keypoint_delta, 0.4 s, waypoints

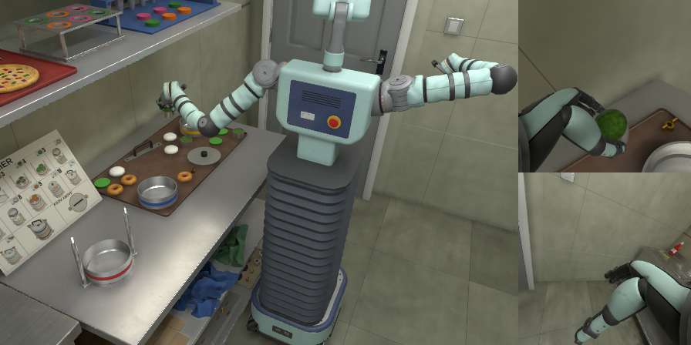R 810 715 1640, -15 94 31, 90 0 43, 81, tips 13 -10 103, 18 89 104, 3 90 105. L -395 920 1796, 17 91 37, 91 0 -42, 32, tips 12 -8 104, 13 -67 105, 6 -38 53. Base. Camera 1884, 2 57 82, 100 -4 0

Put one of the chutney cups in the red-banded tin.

R500500500 L500483500486499507513500495t500489499i501511499m500500500 B500500500
